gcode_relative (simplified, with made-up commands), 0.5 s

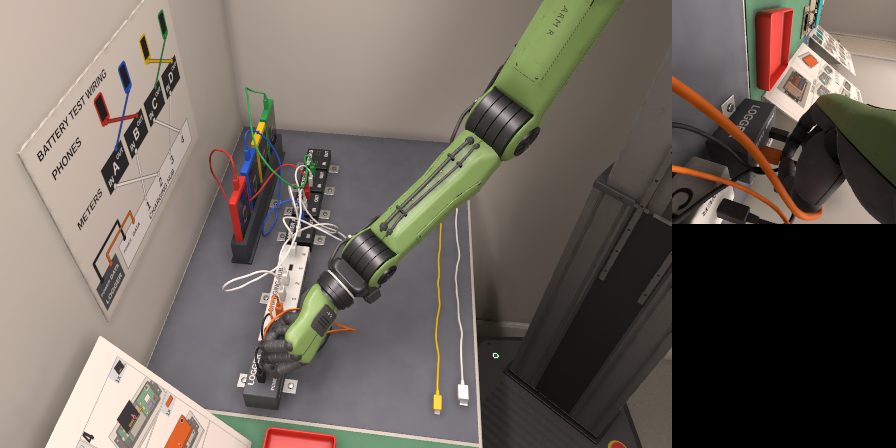R 585 -314 72, 60 -64 -48, 73 68 1, 0, tips 17 41 105, 19 56 107, 6 45 63, -10 43 56. Base. Camera 808 88 824, -47 -50 -73, -72 69 0

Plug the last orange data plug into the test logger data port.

G91 G1 X-3.9 Y9.7 Z9.0 A0.1 B0.0 C0.5 S4.5
M100 (thumb) -0.6 -13.4 4.7
M100 (index) -2.3 10.5 4.1
M100 (middle) 0.0 -0.9 8.4
M100 (ring) 0.0 -1.8 7.7
